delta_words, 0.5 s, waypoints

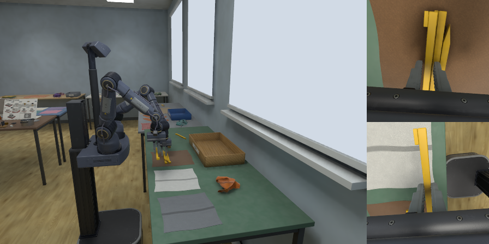R -164 517 1279, 0 100 0, -99 0 -16, 11. L -147 661 1580, -1 100 0, 98 0 18, 19. Base. Camera 688, 0 25 97, 100 0 0

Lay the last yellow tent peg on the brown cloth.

R right 0 tipaway 0 close 11 L right 2 up 23 away 12 open 1 B500500500
